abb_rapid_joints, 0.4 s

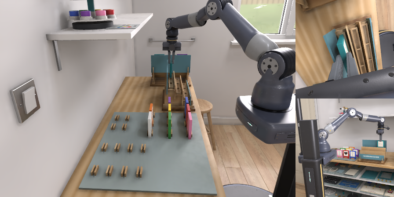R joints 59 62 38 1 79 -142, 395 -542 229, 2 0 -100, -99 12 -2, 11. Torso joints 591. Base. Camera 595 812 581, -3 -91 -40, -100 5 -2
MoveAbsJ [58.7,62.2,38.0,1.2,79.1,-142.2], vmax, fine, tool0;
g_MoveTo 11.3;
Set_torso [590.7];
Set_base [0.0,0.0,0.0];

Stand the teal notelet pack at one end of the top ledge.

MoveAbsJ [58.7,62.5,37.6,1.2,79.5,-142.2], vmax, fine, tool0;
g_MoveTo 26.3;
Set_base [-0.1,0.0,0.0];
